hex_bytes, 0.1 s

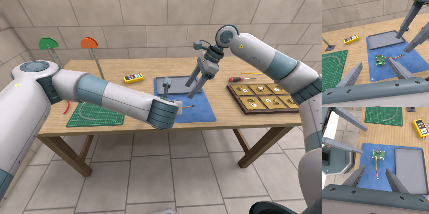R 137 391 513, -37 93 1, 2 0 100, 80. L 10 411 442, 2 60 80, 100 0 -3, 100. Camera 526, 0 70 71, 100 0 0

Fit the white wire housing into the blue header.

done
